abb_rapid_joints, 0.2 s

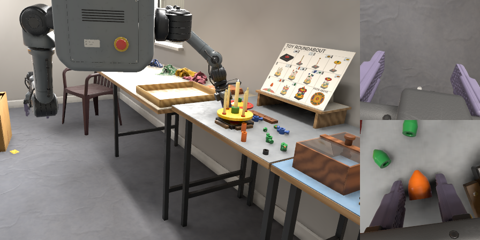R joints 96 -7 129 103 32 -8 76, 397 -548 817, 7 -34 -94, -98 -20 0, 43. L joints 7 4 23 93 4 -87 -28, 479 454 754, 21 11 -97, 1 -99 -11, 94. Torso joints 409. Base. Camera -1173 -177 1300, 94 -7 -32, -6 -100 4
T_ROB_R: MoveAbsJ [95.8,-6.6,129.3,103.3,31.6,-7.6,76.3], vmax, fine, tool0;
T_ROB_R: g_MoveTo 43.0;
T_ROB_L: MoveAbsJ [6.6,3.7,23.5,93.3,4.3,-87.0,-28.0], vmax, fine, tool0;
T_ROB_L: g_MoveTo 94.0;
Set_torso [409.0];
Set_base [0.0,0.0,0.0];

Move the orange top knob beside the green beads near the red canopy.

T_ROB_R: g_MoveTo 44.0;
Set_base [-0.1,0.1,0.0];
